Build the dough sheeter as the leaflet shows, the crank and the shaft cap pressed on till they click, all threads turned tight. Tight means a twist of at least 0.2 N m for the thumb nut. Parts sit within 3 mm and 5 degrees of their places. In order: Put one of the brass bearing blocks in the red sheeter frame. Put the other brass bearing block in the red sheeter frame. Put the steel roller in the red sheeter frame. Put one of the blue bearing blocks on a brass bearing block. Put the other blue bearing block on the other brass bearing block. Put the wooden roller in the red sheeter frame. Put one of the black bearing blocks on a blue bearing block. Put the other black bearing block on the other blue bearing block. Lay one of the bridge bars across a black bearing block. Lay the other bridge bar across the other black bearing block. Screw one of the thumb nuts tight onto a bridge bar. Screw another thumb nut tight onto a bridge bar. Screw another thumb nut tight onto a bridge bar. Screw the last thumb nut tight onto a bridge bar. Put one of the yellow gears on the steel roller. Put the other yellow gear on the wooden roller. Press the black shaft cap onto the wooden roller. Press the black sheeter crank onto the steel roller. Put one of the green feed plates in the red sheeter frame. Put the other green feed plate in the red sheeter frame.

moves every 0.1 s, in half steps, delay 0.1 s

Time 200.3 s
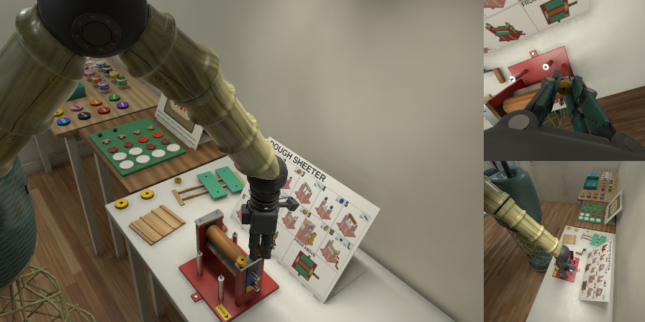C535 R518683414500600501493501400021e458531369

R496502502498614502500
R496502502498564502510
R496502502498476500508e505504486
R500500500500412500500
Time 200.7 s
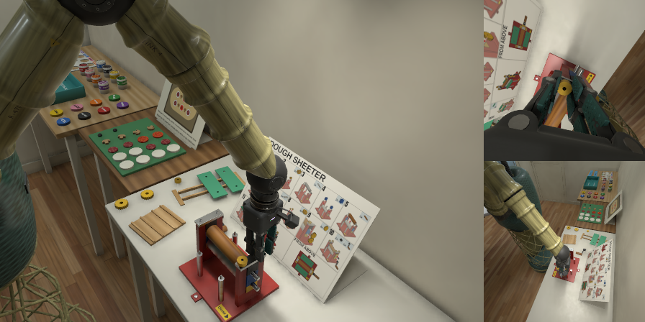C535 R518683414500600500432500426031e455528381

R502498496500390500500
R500498498500386500500e524522415
R498498504500388500500
R500498504500388500500
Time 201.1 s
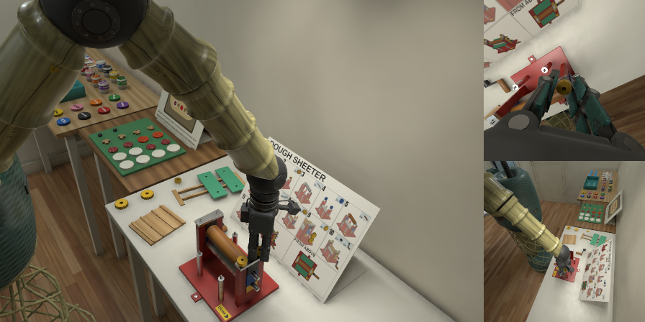C535 R518683414500600500496500400029e459531368

R500500500500388500500e525538413
R500500500502388500500
R500500500502388500500
R500500502500388500500e522548425
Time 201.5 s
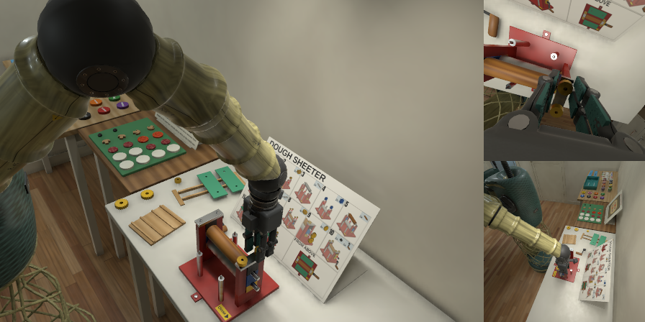C535 R518683414500600500571500430029e464539350

R498500502500388500500
R500500500500412500500
R500500500502458500500
hold
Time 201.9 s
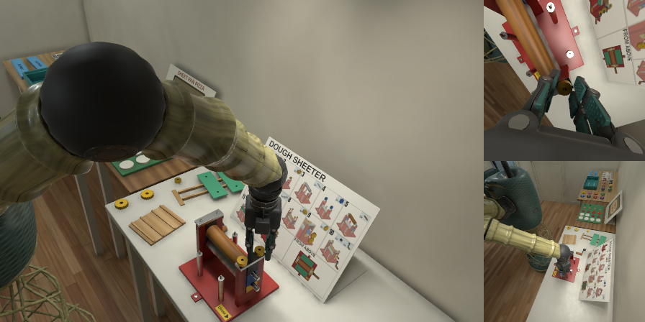C535 R518683414500600500600500499029e468548337

R496498502500500500500
hold
R500500500500522500481
R500500500500562500500e492474534
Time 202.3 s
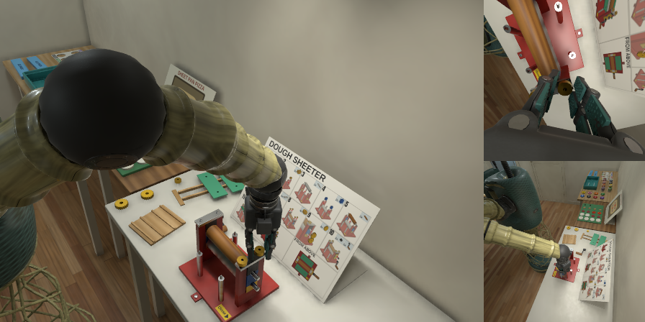C535 R518683414500600500600500504029e468549336

R500500502498590500500
R498498504498600500500e483458561
R498498504500602500500
R498500502500602500500
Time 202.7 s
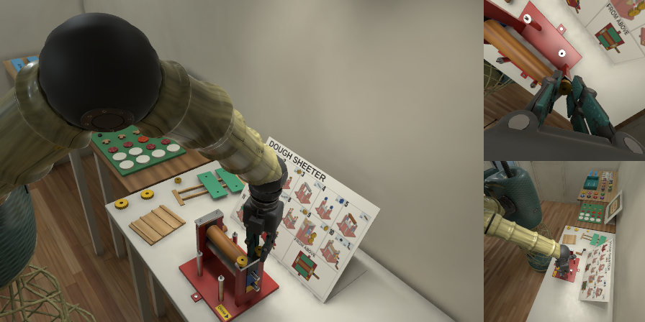C535 R518683414500600500586500449020e465542345

R498500502498602500500
R498500502498600500500e480466573
R498500502498600500500
R498500502498600502500
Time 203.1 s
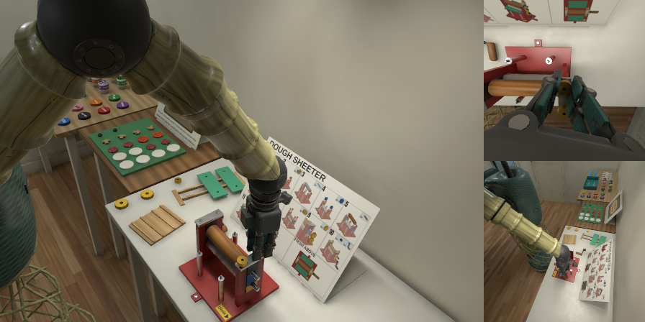C535 R518683414500600500528500404020e461534360

R498500502498600502500
R498500502498600500500
R498500502498584500500e481486565
R498500502498558500500
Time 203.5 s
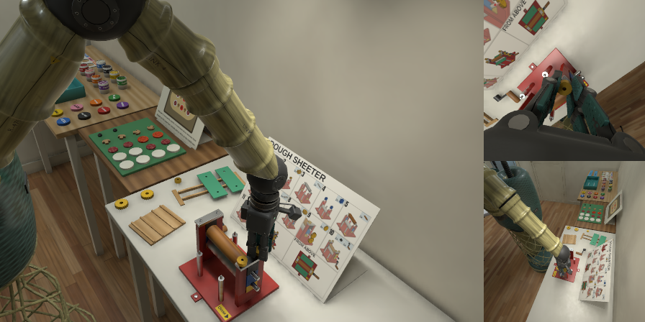C535 R518683414500600501455501411020e456529377

R498500502498532500500
hold
R498500502500502502500
hold
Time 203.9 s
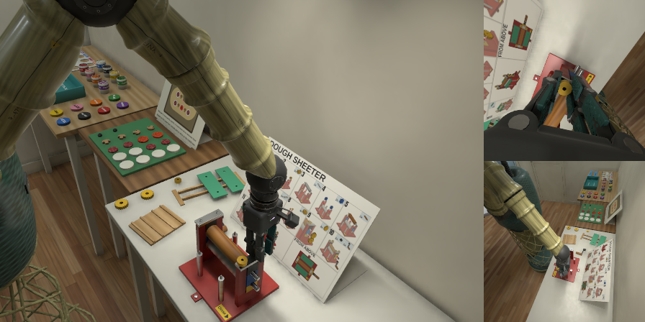C535 R518683414501600500432501427020e454528383

hold
R498500502500532500500
R498500502500562500500
R498500502500558500500
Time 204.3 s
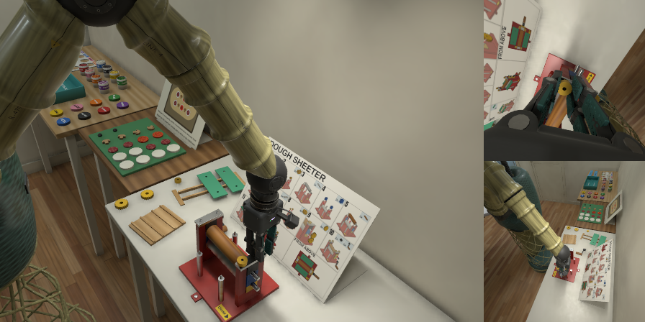C535 R518683414500600500425501434020e454528385

R498500502498540500500
R498500502498522500500
hold
hold
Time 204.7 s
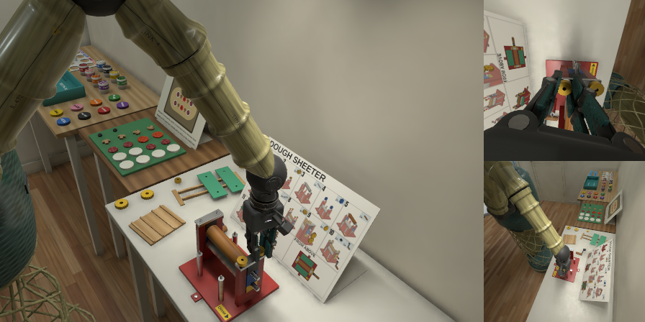C535 R518683414501600500408501461020e452527392

R498500500500532502500e497500514
R498500500500562502500
R498500502500560500500
R498500502500542500500
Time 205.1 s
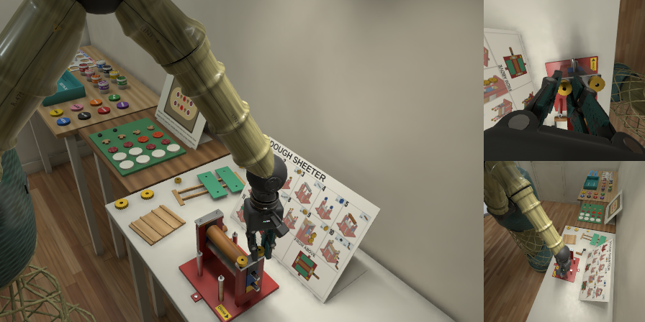C535 R518683414500600500402500483020e451527396

R498500502500522500500
hold
hold
R498500500500502502512
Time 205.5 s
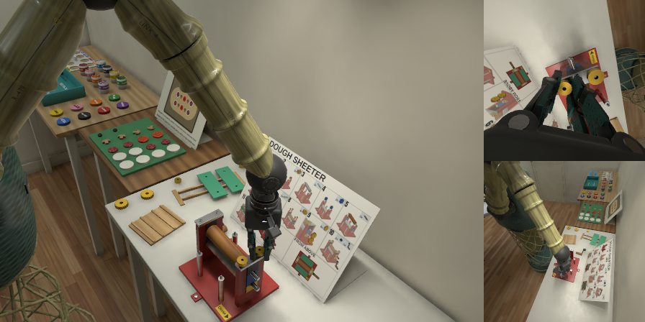C535 R518683414501600500400501501020e449527400

hold
R498500500
hold
hold
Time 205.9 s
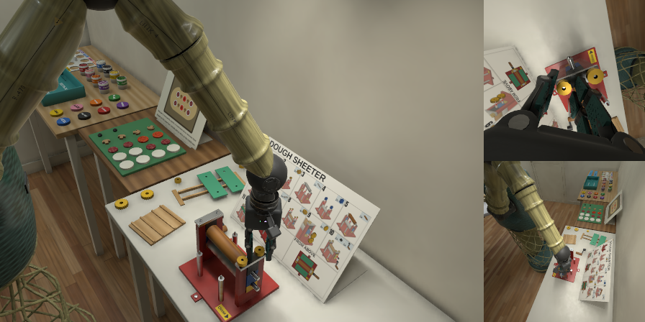C535 R518683414500600500400500502033e450527401

R500498500
R500494502
R500484502
R498472506
R492468530500496500500
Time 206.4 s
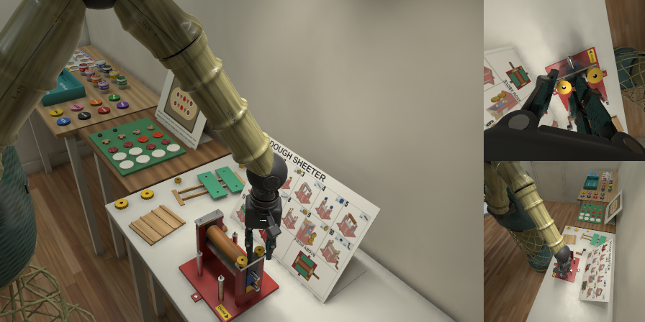C535 R518681414500600500400500502033e449527400

R487472557500490500500e475488523
R484488585500474498500e484498529
R481502601500456498503e494506530
R479512603500436500500
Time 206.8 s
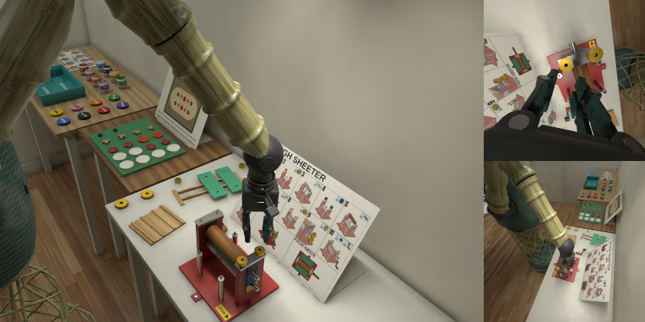C535 R516676425501600500400501493032e444524405

R481514601502420500505
R481514597502416498500
R481512595502414498500
R481512597502412498500e528524501
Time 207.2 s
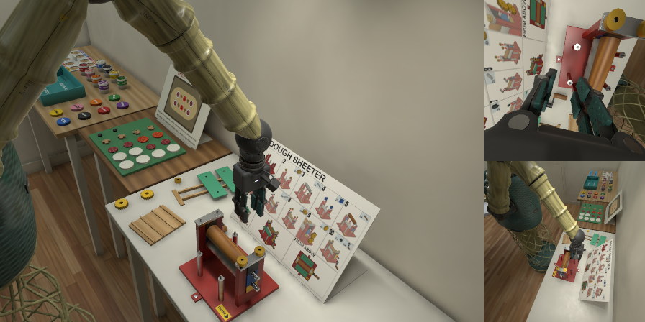C535 R512679447501600500418501443038e446527409

R481514597502414498504e532528502
R483514595502414498500e532530508
R481514595500414498500e533534512
R481512595500416498500
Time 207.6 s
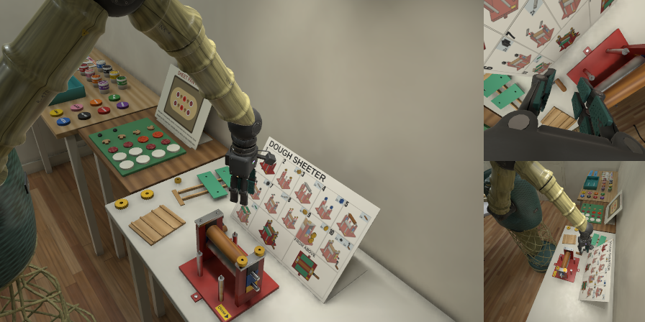C535 R507682467502600501470502405042e452533411

R481514597500414498504
R481514595500414498500
R481514595502414498500
R481514595502414496500e533550520
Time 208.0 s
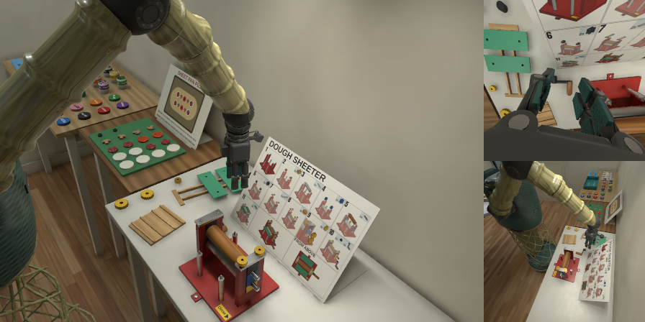C535 R504685488503600501533500406046e459542415

R481514595500416496504e533554524
R481514595500416496500
R481514595500416496500
R481514597500414496500
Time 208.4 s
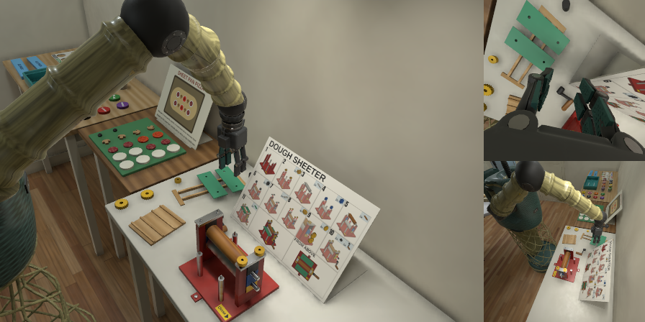C535 R500688509504600502583498444050e465553421

R481514595498414496504
R485516595498414496500e520572541
R491518598500416496500
R499522598500420496500
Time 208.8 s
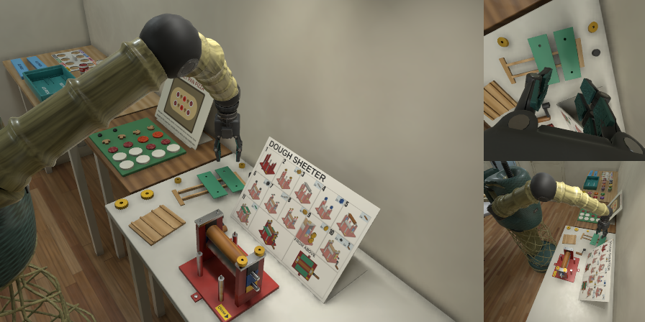C535 R496691532504600503599495513054e471572433

R509524599498426496500
R527530594500444496500
R546536583500464496503
R557542563502482498500e493594550
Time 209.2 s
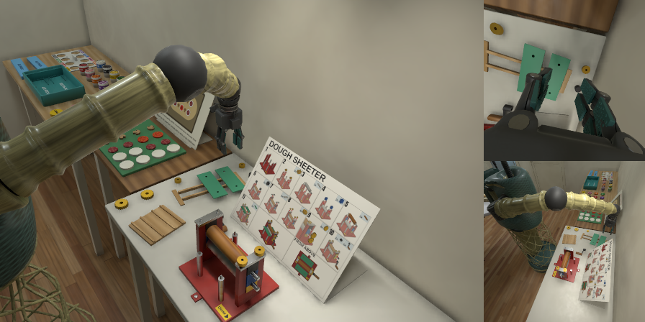C535 R498696550505600503583494555054e470586443

R552544545e494586540
R533538524e495556524
R514528509e497528512
R502514502
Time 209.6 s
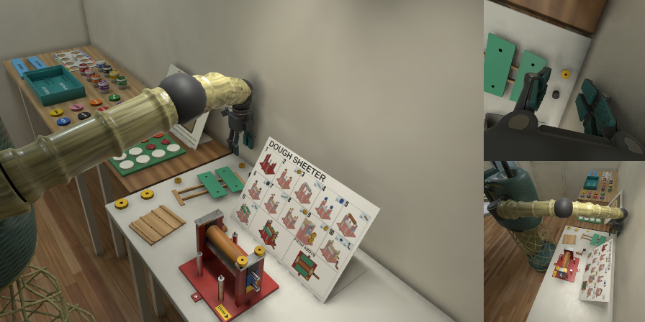C535 R508705561504600504578494562057e469604452

R502508500
hold
hold
hold
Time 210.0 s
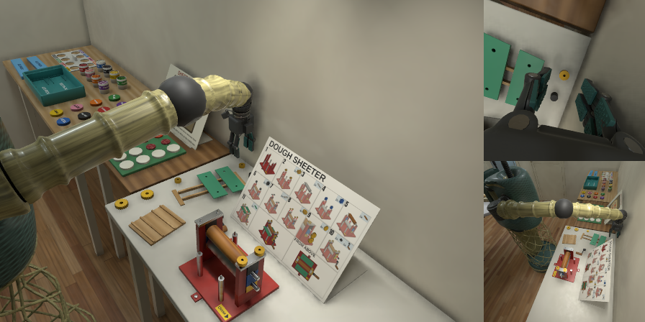C535 R508707561505600505579493561056e469605453

R502516500498500500474
R504532502
R504552504
R504560502
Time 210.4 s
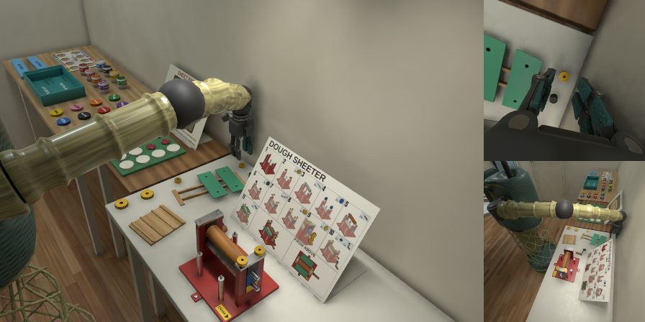C535 R509711561506600504578493562032e468607454

R502558500
R502548500
R500534502
R500522502
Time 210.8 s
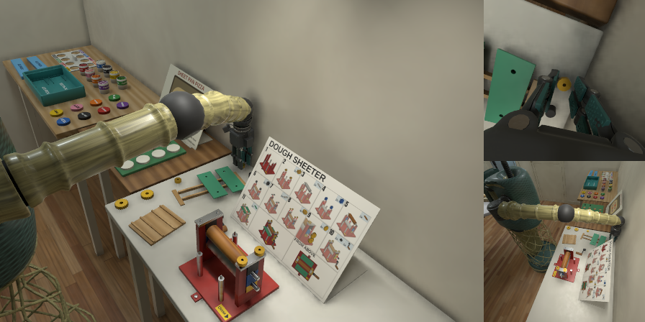C535 R509723561505600504579494562030e467616456

R500510500
hold
hold
R500500500500500500479
hold
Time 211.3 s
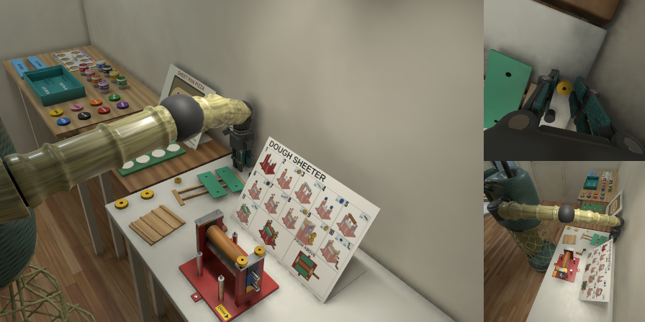C535 R509725562505600504579493562030e467619457

hold
hold
hold
hold
hold
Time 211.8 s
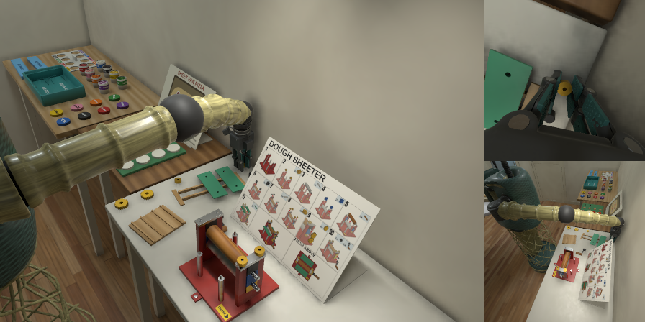C535 R509725562505600504579494562021e467619457

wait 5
R500500498
hold
hold
hold
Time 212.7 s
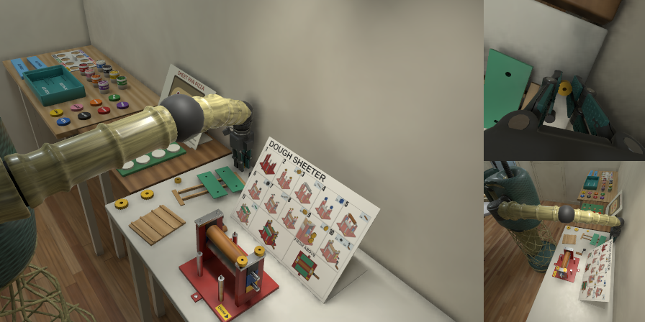C535 R509725561505600504579494562020e467619457

R490496507e498500500
R475492515e496498504
R461494522
R450496527
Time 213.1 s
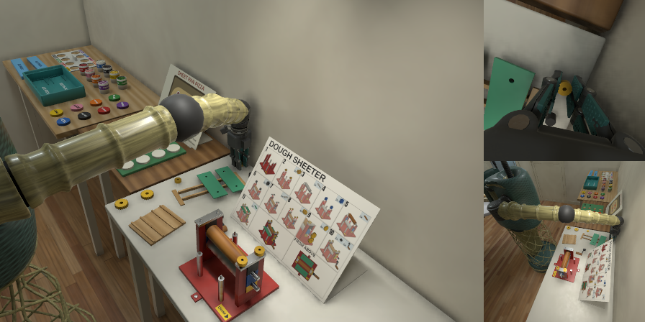C535 R506725563505600504579493562020e466619457

R450498527
R457500524
R469504516
R481506511500500500510
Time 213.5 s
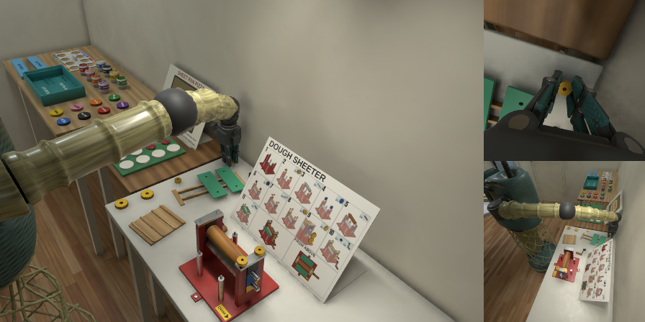C535 R496725569505600504579493562020e463617461

R492504506
R496500502
hold
hold
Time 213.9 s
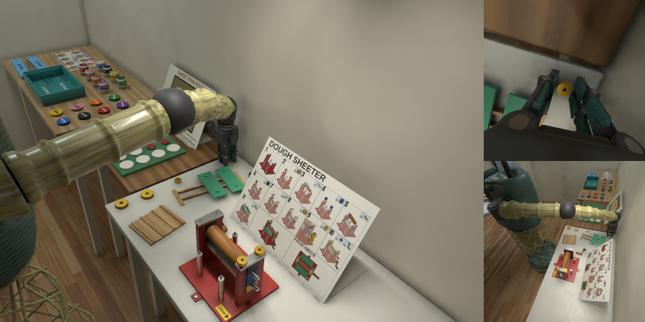C535 R495725570506600504579493562030e461618463

hold
R500498500
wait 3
R500500500498500504507
R500500500496500508500
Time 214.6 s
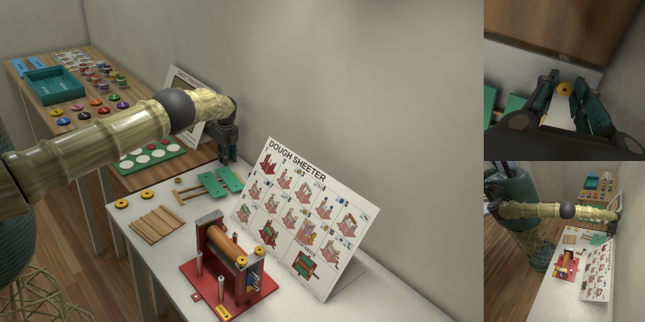C535 R495725570505600504579493562030e461617463

R502500500496500508500
R502500500496500506500
hold
hold
